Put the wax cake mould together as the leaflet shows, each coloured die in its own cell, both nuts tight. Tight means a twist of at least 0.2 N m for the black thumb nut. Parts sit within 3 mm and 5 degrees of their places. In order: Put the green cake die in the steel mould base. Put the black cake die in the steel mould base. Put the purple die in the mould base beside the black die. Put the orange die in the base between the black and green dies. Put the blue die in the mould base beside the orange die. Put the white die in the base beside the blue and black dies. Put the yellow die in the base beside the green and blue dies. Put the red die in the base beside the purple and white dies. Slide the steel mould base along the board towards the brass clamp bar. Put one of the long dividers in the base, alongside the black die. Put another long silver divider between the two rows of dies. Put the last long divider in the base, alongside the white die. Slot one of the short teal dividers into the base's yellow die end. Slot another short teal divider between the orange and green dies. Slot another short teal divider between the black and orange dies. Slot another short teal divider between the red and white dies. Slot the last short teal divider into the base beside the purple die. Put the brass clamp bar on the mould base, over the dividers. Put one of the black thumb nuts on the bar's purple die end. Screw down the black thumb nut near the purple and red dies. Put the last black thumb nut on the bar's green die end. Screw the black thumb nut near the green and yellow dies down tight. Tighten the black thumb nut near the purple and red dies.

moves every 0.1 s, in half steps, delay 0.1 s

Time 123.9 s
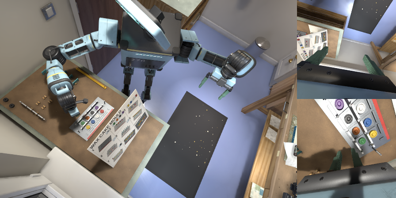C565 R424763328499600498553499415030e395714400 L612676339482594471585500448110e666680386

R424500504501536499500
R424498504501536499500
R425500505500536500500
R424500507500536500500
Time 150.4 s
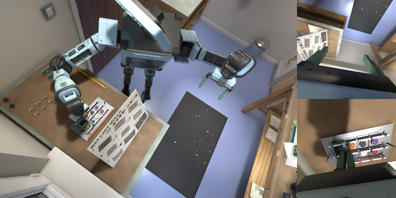C565 R439763321500600500553499585005e404723388 L612676339482594471585500448110e666680386

hold
hold
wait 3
R500502500499500501500
R500506500499500504500
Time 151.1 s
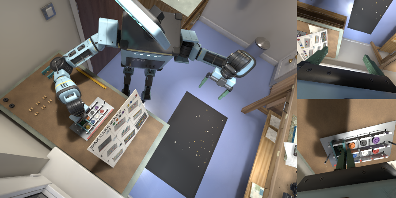C565 R439764320500600500554500584005e404723388 L612676339482594471585500448110e666680386

R501508499
R501510499
R500512500
R499512501
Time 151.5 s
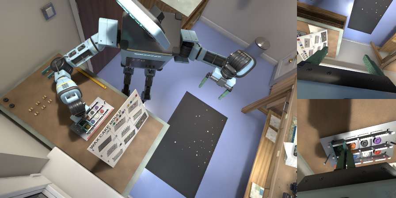C565 R440766320499600500554501584005e405724388 L612676339482594471585500448110e666680386

R500512500
R500512500
R500510500
R499510499
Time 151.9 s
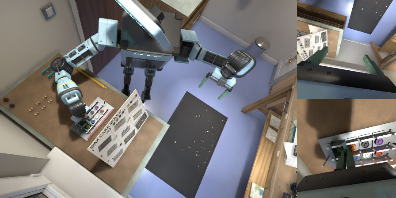C565 R440769320499600500554501584005e405725388 L612676339482594471585500448110e666680386

R499510499
R500512500
R500512500
R500512500
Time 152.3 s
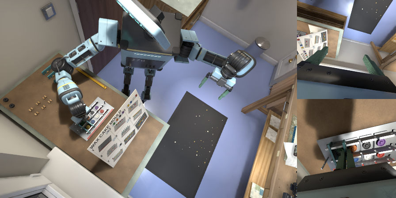C565 R440771320499600500554501584005e405726388 L612676339482594471585500448110e666680386

R500510500
R500510500
R500508500
hold
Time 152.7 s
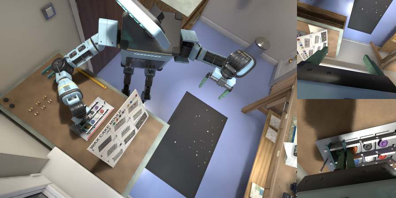C565 R440773320499600500554501584005e405727389 L612676339482594471585500448110e666680386

hold
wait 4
R500500500500502500513
hold
hold
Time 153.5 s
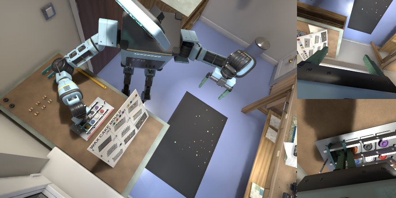C565 R440774320499600500554501584014e405727389 L612676339482594471585500448110e666680386

hold
R499488501500498500500
R497464506
R487452518500490500518
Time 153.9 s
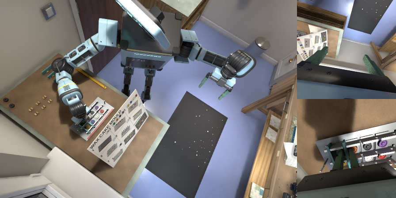C565 R439772320499600500554501584018e405727389 L612676339482594471585500448110e666680386

R469460540500476500500
R458476556500466500500
R452488562500464500500
R452494562500462500500
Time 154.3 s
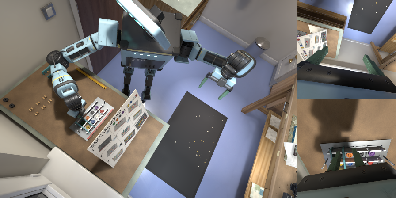C565 R432764330498600499537501593036e399721396 L612676339482594471585500448110e666680386

R455496562500462500500
R456498560501464499500
R454500560501464499500
R454500560500464500500
